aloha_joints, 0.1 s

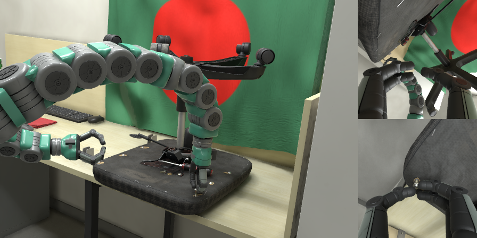R joints 23 20 7 11 -7 25 -66, 656 -591 85, 0 0 -100, 84 55 0, 2, tips 0 -11 128, 12 9 130, -12 6 130. L joints -9 17 -29 29 5 -30 -101, 681 -235 152, 58 -82 1, 58 42 70, 11, tips 0 15 130, 12 -13 131, -12 -14 131. Camera -406 -931 591, 90 36 -25, 38 -92 7
[-0.162, 0.292, -0.510, 0.513, 0.089, -0.529, -1.764, 0.09, 0.000, 0.015, 0.130, 0.012, -0.013, 0.131, -0.012, -0.014, 0.131, 0.395, 0.342, 0.120, 0.200, -0.127, 0.435, -1.144, 0.02, 0.000, -0.011, 0.128, 0.012, 0.009, 0.130, -0.012, 0.006, 0.130]

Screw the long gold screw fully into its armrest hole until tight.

[-0.162, 0.292, -0.510, 0.513, 0.089, -0.529, -1.764, 0.09, 0.000, 0.015, 0.130, 0.012, -0.014, 0.131, -0.012, -0.014, 0.131, 0.375, 0.340, 0.139, 0.203, -0.149, 0.432, -0.617, 0.00, 0.000, -0.010, 0.128, 0.012, 0.007, 0.129, -0.012, 0.005, 0.130]
